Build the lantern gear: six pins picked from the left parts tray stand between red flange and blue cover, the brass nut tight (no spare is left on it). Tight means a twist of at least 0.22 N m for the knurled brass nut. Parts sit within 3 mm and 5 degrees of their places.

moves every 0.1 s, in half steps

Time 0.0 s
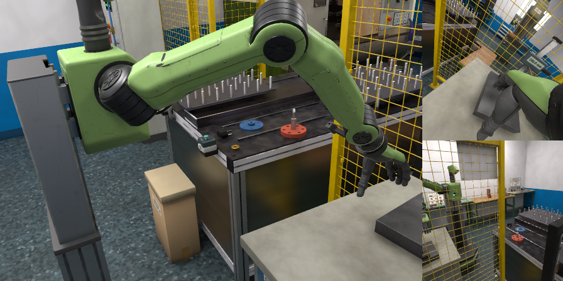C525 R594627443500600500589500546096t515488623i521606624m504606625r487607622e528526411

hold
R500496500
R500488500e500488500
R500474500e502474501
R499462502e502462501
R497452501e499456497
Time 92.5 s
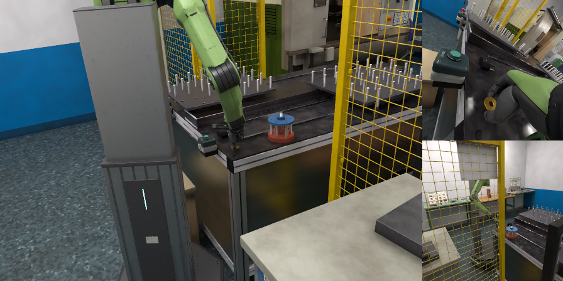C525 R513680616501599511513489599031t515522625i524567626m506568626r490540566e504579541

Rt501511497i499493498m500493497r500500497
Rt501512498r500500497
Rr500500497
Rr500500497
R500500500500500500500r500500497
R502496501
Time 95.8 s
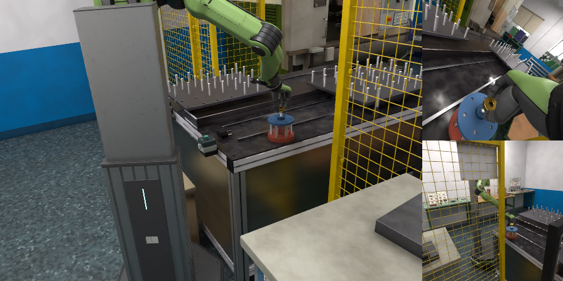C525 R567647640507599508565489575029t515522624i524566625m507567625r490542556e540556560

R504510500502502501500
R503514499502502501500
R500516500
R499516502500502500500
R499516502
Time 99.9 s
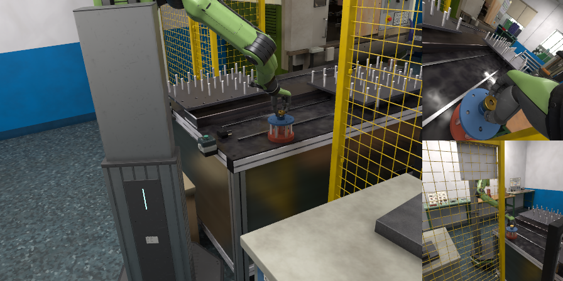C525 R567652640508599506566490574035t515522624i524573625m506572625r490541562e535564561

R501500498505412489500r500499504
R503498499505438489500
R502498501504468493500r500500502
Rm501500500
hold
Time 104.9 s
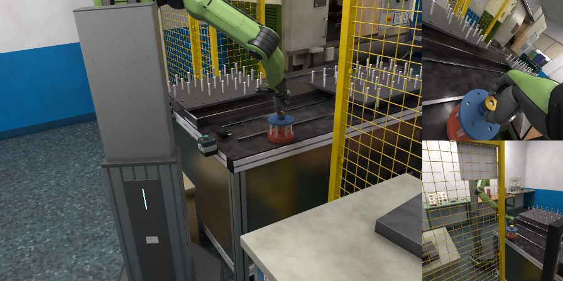C525 R567652640511599513534484593036t515521624i524572626m506573625r490540566e538559559

R500500500500500500500
hold
Rt500504500i500495500m500495500
R500500500500502500500
R502500501500506500500t500504500
R500500500497506501500t501509498i499495498m500496498r500500499
R500500500499512502500t502523494i498489497m500490496r500500497
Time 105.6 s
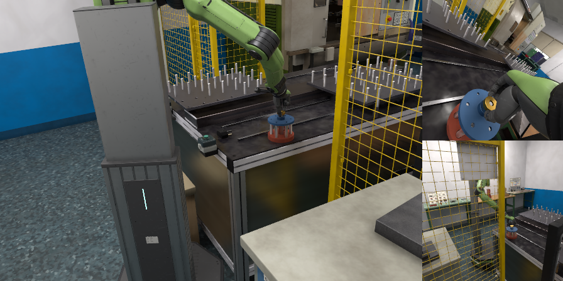C525 R567652640511599512537485592030t514524624i524569625m506569625r490540566e538559560

R502502501497532508500t504532489i498484495m499486494
R502502501498556511500t504529490r500500497
R502502501498584511500m499486495r500500497
R501502503497604508500t503526491i498485496m500487496r500500497
R499502502498612506500t503524493i498487497m500489497r500500497
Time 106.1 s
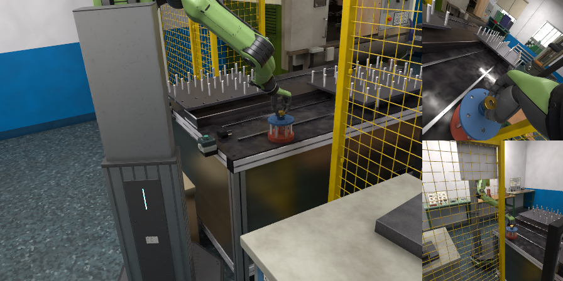C525 R567652640507600504587492549027t515525624i524568625m506567625r490540560e534566562

R499502502498612503500t502522493i498489497m500491497r500501497
R500502500498612503500t502518495i498490498m500493498
R498502499499614502500t502514497i499492499m500495499r500501498
R498502499500614500500t501512497i499494499m500497499r500501498
R497504501498610496500t501510498i499495499
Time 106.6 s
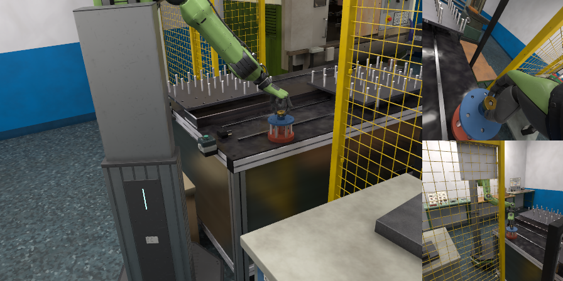C525 R567652640507600498587493452028t515524624i524568626m506568625r490542557e523581583

R497502501496602495500t501509498m500498499r500501499
R499502502493594493500t501510498m500497500
R499502502492580495500t502514497i499492498m500494499
R499502502491562499500t502517496i498490498m500492498
R498502499494546501500
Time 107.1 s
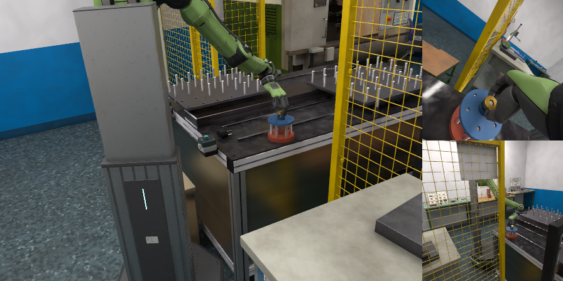C525 R567653640505599487533486407028t514525624i524569626m506568625r490543556e518577614

R498500499497526501500t502515496
Rt502514497i499491498m500493498
Rt502512497m500494498
hold
Rt501508499i499494499m500496499
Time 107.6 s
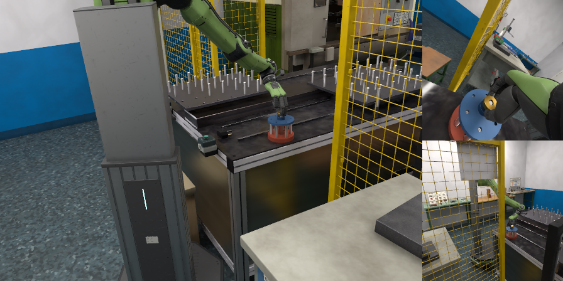C525 R567653640504599486527485405028t515525624i525569626m506568625r490543556e518574621

R499502497499496502500t500502500i499499500m500499500
R499502497500488500500t499499500i500501500m500501500
R499502497503470499500t499498500i500502500m500503500
R499502497506454499500t500497500i500503500m500504500
R502498494509440501500t500498500
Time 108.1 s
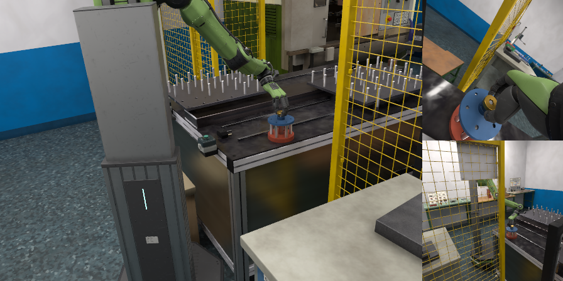C525 R567653640507599490549488414035t515522624i524573626m506572626r490543556e518579610

R503498495508422505500t500499500i500502500
R502500497505406508500r500499504
R501500498503394507500
R500500500501386506500r500499503
R502500501499380502500
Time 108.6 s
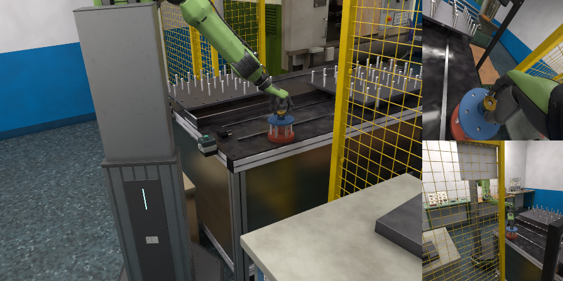C525 R567652639506600498599493485037t515521624i524574626m506573626r490542560e524580578

R502500501501378498500i499499500r500499502
R502500501502380497500i499499499r500499504
R500502500502384497500
R499500502503396495500i500499499r500500503
R500498500504414493500m500499500r500500502
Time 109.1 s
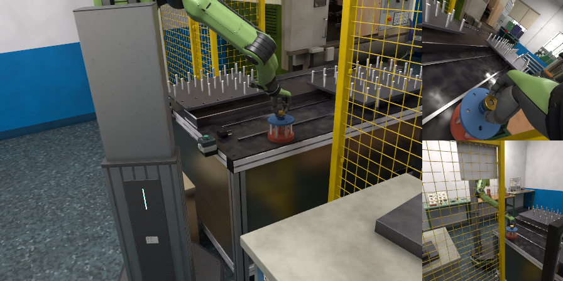C525 R567653640508599506565490575036t515521624i524573625m506573626r490541564e535564561

R502498501503446495500
R503500499504478498500
hold
R502498501500500500500
Rt500502500i500498500m500497499r500500501
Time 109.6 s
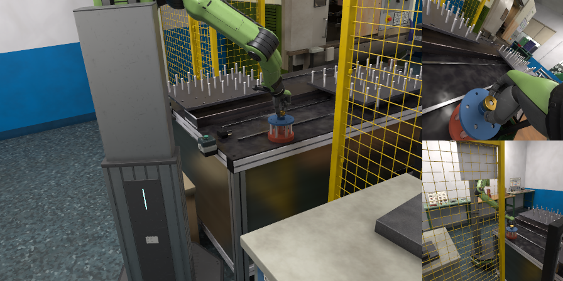C525 R567652640509599509551488585035t515522624i524572625m506572626r490540565e537560560

R502500501500502500500t500505500i500496500m500495499
R500500500500504500500i500496500m500496500
R500500500500506500500i500499500m500499500
R500500500499508502500t502519495i499492498m500492497r500500498
R500502500500526504500t504532488i498485496m499485494r500500497
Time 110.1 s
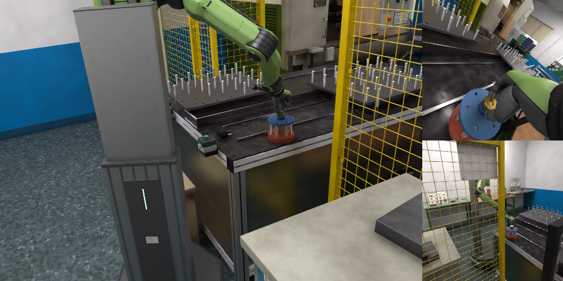C525 R568652640508599509555488583029t515525624i524570625m506569625r490541566e537561560

R499502502498552506500t504532488i498484496m499485494r500500497
R501502503498582506500t503529490r500500497
R501502503497602505500t503526491i498486496m500487495r500500497
R501502503497614505500t502523492i498489497m500489496r500500497
R500502500498620503500t502518495i498491498m500492498r500500497
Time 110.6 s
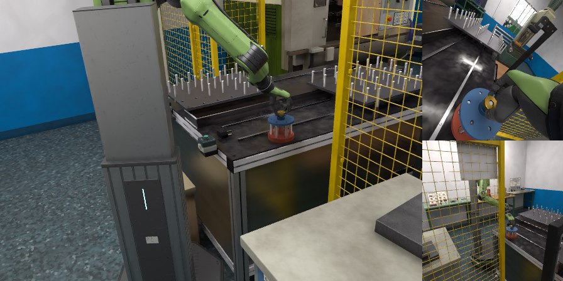C525 R567653640507600501599493514027t514526624i524569625m506567624r490541560e530573567

R500502500499622502500t502514497i499494499m500494499r500501497
R500502500500622500500t502513497i499495499m501495499
R497502501498616496500t502512497m501496499r500501498
R497502501495608492500t502511497i499496499
R499504502494596491500t502513497i499494499r500501498
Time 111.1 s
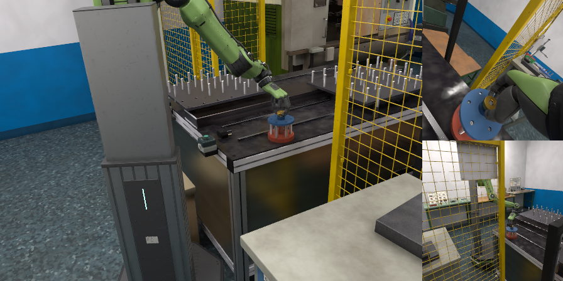C525 R567653640507599493563490423028t515525624i524570625m507568625r490542557e519582596

R499504502492578495500t502517496i499492499m499493498
R499502502491564499500t503521494i498489498m499490497
R498502499494540501500t504521494i498489497
R498502496497516501500t503519495
Rt503517496i498490498m500491497
